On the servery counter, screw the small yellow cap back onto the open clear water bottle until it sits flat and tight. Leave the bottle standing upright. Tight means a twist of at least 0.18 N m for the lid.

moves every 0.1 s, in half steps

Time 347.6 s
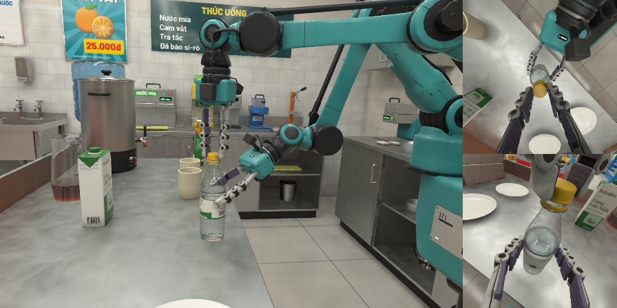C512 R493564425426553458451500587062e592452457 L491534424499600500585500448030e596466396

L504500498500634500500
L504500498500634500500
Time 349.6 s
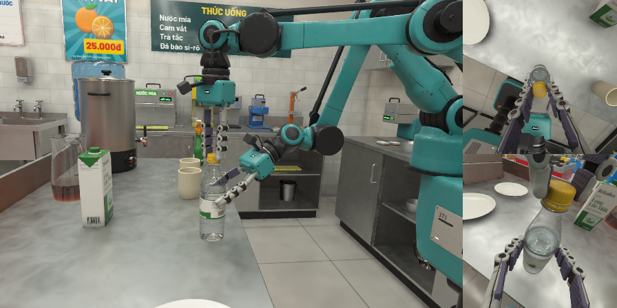C512 R493564425425553460452500588062e592452457 L491535424500600500427500569030e595467396

hold
hold
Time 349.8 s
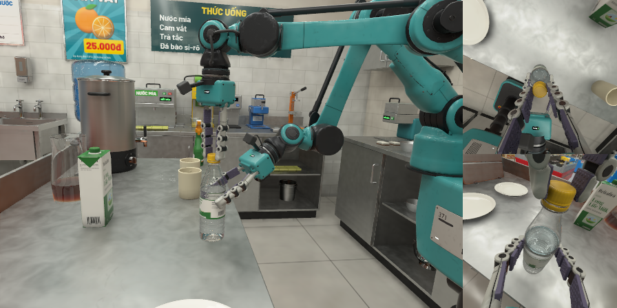C512 R493564425426553460452500588061e592452457 L491535424500600500427500569030e595467396

hold
hold
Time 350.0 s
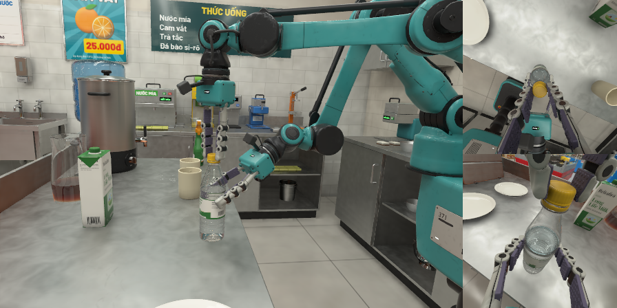C512 R493564425426553460452499588061e593452457 L491535424500600500427500569030e595467396

hold
L504498498500514500500
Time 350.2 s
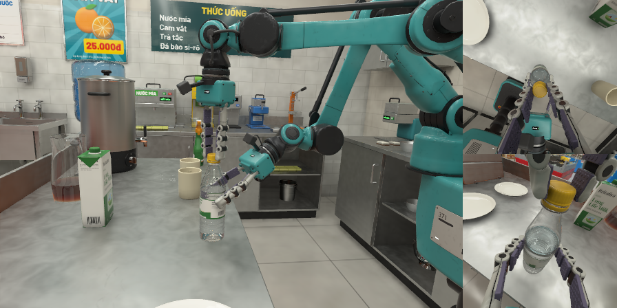C512 R493564425426553460452500588061e593452457 L491535424500600500428500569030e595467396

L504498498500524500500
hold
